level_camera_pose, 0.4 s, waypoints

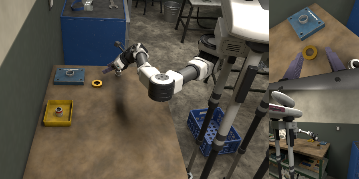R -80 821 1201, -71 67 24, 32 1 95, 53. Base. Camera 930, 5 62 78, 100 -8 0
R480705550429567524532501595053 B500500500

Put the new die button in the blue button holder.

R497706572436569535548500588056
